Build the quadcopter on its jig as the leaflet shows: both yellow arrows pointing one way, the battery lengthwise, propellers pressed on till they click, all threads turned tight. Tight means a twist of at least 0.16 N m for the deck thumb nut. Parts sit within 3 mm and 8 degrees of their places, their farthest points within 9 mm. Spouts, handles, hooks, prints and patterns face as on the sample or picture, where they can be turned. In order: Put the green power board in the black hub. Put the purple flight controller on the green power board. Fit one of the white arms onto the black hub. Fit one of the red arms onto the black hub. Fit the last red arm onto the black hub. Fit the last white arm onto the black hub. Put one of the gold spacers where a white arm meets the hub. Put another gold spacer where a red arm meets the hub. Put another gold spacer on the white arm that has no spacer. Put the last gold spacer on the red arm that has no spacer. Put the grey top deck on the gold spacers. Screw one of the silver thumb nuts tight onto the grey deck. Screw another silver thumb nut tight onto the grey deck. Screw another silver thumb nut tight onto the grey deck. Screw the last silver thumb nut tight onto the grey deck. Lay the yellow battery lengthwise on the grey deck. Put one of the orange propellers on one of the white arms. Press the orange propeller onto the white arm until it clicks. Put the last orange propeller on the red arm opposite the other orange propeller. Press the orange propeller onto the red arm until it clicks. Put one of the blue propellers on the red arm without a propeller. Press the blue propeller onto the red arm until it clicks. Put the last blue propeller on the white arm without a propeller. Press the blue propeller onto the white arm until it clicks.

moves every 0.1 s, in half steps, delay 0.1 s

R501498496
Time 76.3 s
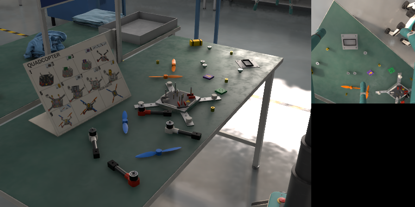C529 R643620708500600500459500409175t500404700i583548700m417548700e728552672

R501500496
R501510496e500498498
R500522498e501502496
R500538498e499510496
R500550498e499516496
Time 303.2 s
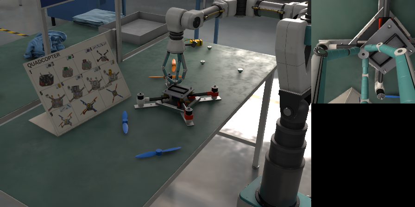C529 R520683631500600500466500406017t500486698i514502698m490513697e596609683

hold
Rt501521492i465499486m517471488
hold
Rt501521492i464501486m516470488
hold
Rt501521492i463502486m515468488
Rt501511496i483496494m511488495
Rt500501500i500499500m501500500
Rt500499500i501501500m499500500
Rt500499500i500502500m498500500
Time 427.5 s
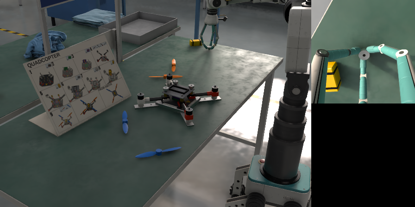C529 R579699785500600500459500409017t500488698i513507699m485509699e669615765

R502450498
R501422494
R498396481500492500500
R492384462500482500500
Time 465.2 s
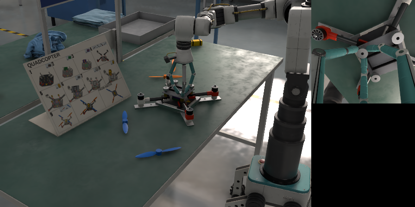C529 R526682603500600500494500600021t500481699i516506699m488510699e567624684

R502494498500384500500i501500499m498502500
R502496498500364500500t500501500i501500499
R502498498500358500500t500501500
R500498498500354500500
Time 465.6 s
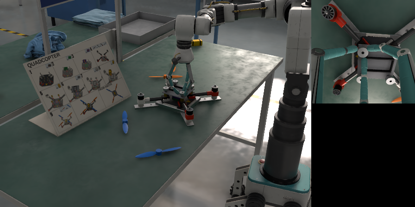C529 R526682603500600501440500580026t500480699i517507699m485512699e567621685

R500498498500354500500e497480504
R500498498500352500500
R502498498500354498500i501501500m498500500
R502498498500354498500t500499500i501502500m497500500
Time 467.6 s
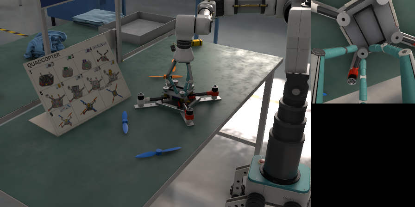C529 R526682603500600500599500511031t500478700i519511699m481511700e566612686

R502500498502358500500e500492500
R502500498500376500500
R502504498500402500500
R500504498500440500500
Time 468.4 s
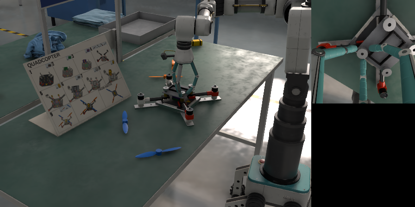C529 R526683603500600500537500593031t500478700i519511699m481511700e566611686

hold
R502498498500502500500t500505500i496498500m505497500
R502498498500508500500
R502498498500528500500t500506500i496498500m505497500
R500498498500552500500t500500499i496498500m505497500
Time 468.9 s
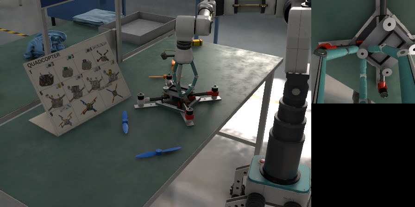C529 R526683603500600500539500592023t500482700i515509699m485509700e566611686

R500498498500588500500i496498500m505497500
R500498498500618500500t500503499i498499499m502498499e499502496
R501500496500638500500t500510498i494496498m506495497
R502498498500646500500t500515496i488493495m512491494
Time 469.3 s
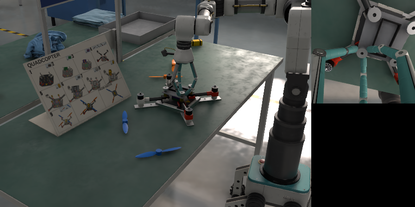C529 R526682603500600500579500561020t500481700i513508699m487509700e566612686

R502498498500648500500t500515496i487492495m514489494
R502498500500648500500t500511497i490494496m510490495e500506500
R502498498500648500500i490493496
R500498498502650500500m510489495
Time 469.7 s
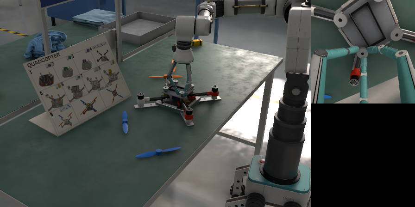C529 R526683603500600500598500482018t500483699i512508699m488509700e566613686

R500498498500650500500t500512496i489491495m512488494
R500498500500650500500t500514495i487490494m514487493e500506498
R502498500500648500500t500515495i486489493m515486492
R502498500500648500500i486489494
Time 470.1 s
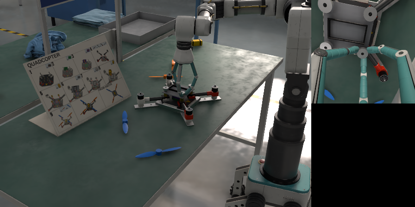C529 R526683603500600500551500414018t500484699i512508699m488509699e566615686

R502498500500648500500m515485493
R502498500500650500500e500508500
R502498500500650500500
R504498501500650500500
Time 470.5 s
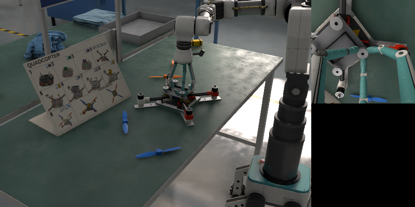C529 R526683603500600500470500405018t500484699i512508699m488509699e567616686

R504498501500650500500
R504498501500648500500
R504498501500648500500t500514496m513483493e500512498
R504498499500650500500i482492493m510481493
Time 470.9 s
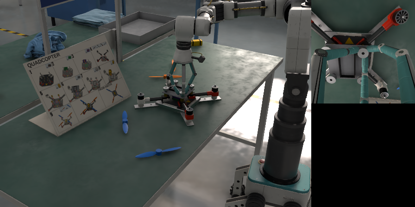C529 R526683603500600500409500460018t500484699i515505699m491511699e567618685

R504498499500650500500i481494493m508480493
R505498497500646500500i479496493m506479494
R503496496500626500500i478498493m505477494
R502496498500600500500t500515495i478501494m508478493
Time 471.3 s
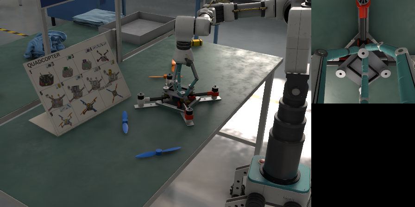C529 R526683603500600500409500541018t500484699i516501699m491511699e567620685

R502496500500564500500t500513495i478505494e500502500
Ri476507494
Rt501512496i475508494
hold
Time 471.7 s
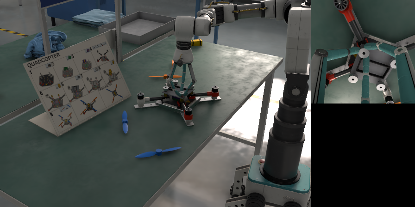C529 R526683603500600500428500570018t500486699i517499699m493513698e567622685

R502498500
hold
Rt500506498i489500497m505491497
R502496500502498500500t500499500i500500501m500500501
R500496500500486500500i501501500m499500500
R500494498500466500500t500499500m497500500
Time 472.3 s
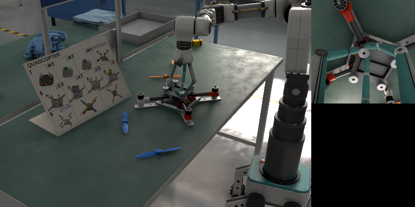C529 R526683603500600500429500570020t500485699i518498699m494514698e567621685

R498494498500436500500t500498500i501503500m497500500
R498492498500404500500t500498500m497500500
R500494498500380500500t500492500i505508500m490502500
R502496498500368500500i504509500m489500500e499484504
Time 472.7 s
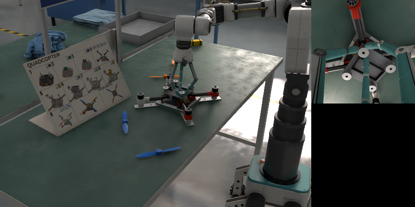C529 R526682603500600500411500545024t500482699i520501699m490515699e567620685

R502498498500364500500i502508500
R502498498500364500500i500505501m496498501
R500500498500376500500
R500504498500396500500i499502500
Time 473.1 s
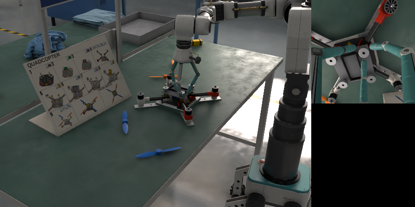C529 R526682603500600500404500471038t500475699i523511699m479514699e567618685

R500504498500426500500t500499501
R502502498500458500500
hold
hold
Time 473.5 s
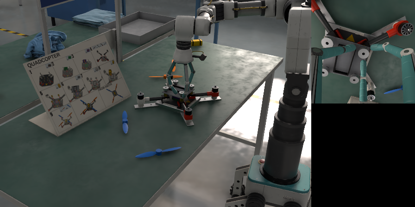C529 R526682603500600500429500430039t500474700i522513699m478513700e567618685

hold
hold
Rt500506500i496498500m504497500
hold
Rt500506500i496498500m505497500
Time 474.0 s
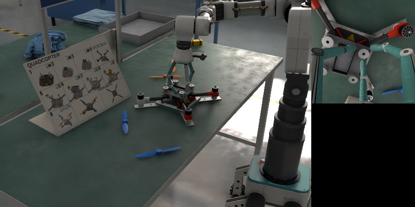C529 R526682603500600500430500428033t500478700i520512699m480512700e567618685

Rt500506500i496498500m505497500
Rt500506500i496498500m505497500
Rt500507499i496497500m505497500
Rt500501499i496497500m500499499
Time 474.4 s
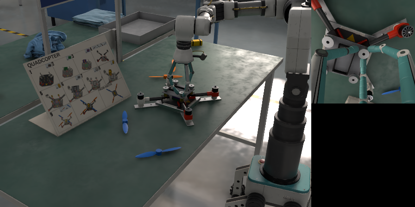C529 R526682603500600500430500428022t500483700i515509699m485509700e567618685

Rt500503499i499499500m503498499
Rt500512496i488493495m515492494
Rt500522492i477487489m526485489
Rt500527489i470483485m533481484
Rt500525490
R498498498500504500500
R498498498500512500500
R498498498500526500500m533483485e500496500
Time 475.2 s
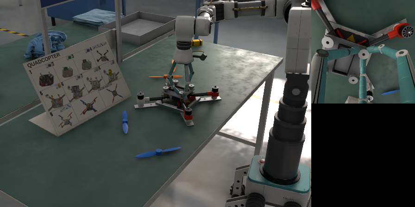C529 R526683603500600500430500429017t500486699i513508699m486508699e567618685

R500498498500538500500
R500498498502548500500i469485486m531482485
R500498498502552500500
R500498498500554500500i467488486m530479485
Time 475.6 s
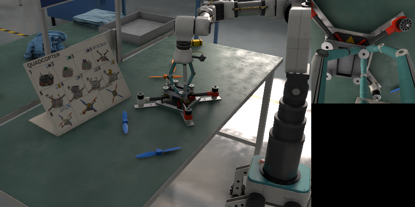C529 R526683603500600500418500442017t500487699i515505699m488510699e567617685

R500498498500556502500t500521492i469491487m525479487
R500498498500550502500t500524491i465492485m526476485
R500498498500542500500i464494485m525474485
R500498498500530500500t500523491i463496485m523473485
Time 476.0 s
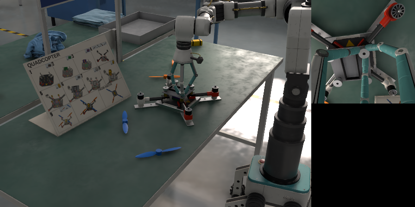C529 R526683603500600500405500470017t500487698i516502698m491512699e567619685

Ri462498485m522471485
Ri462499485m521469485
Ri461500485m521468485
Rt501523491i461502485m520467485
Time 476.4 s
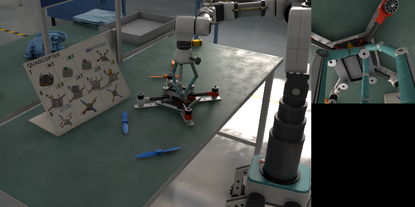C529 R526683603500600500402500482017t500487698i516501698m491513699e567619685

hold
Rt501523491i460503485m520465485
Rt501523491i460504485m519464484
hold
Rt501523491m518463484
Rt501517494i471498490m519475489
Rt500506498i490500497m506491497
Rt500499500i500501500m499500500
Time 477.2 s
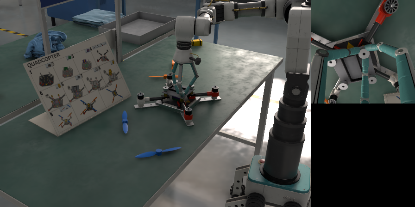C529 R526683603500600500402500482017t500487698i516501698m491512699e567619685

Rt500499500i501502500m498500500
Rt500499500m497500500
Rt500499500i501503500m497500500
Rt500494500i503505500m494502500
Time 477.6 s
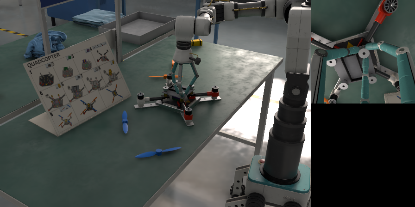C529 R526683603500600500402500483022t500484699i519502698m489514699e567619685

Rt500490500i506510500m491501500
Ri504510501
Ri501505501m495499501
hold
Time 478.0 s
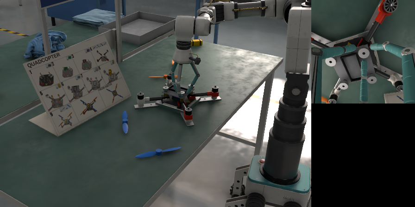C529 R526683603500600500401500483039t500474699i524512699m480515699e567619685

Ri499500500m499499500
Rt500500501
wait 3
R501498496500454500500
R499496496500414500500
R499496496500416500500
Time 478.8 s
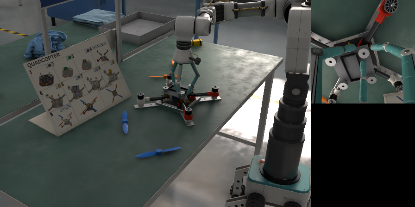C529 R526683603500600500402500478039t500474700i523513699m478513699e567619685

Re498488500
hold
hold
hold
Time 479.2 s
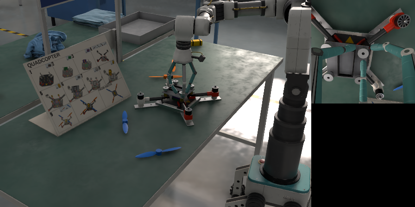C529 R525682603500600500417500445039t500474700i523513699m478513699e566617685

hold
Rt500506500i496498500m504497500
hold
Rt500506499i496498500
Rt500506499i496498500m504497500
